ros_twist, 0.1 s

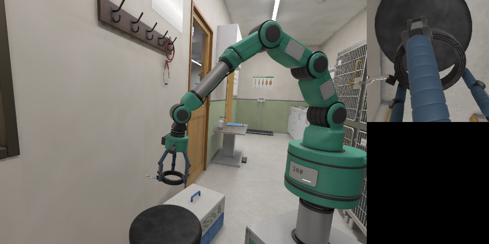R 817 -158 771, 8 -4 -100, -98 -18 -7, 110. Camera 1095 588 1148, -39 -91 -15, -92 39 3

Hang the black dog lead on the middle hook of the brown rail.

twist: {linear: {x: -0.012, y: -0.077, z: 0.180}, angular: {x: -0.23, y: -0.13, z: 0.70}}
gripper: {position: 0.095}
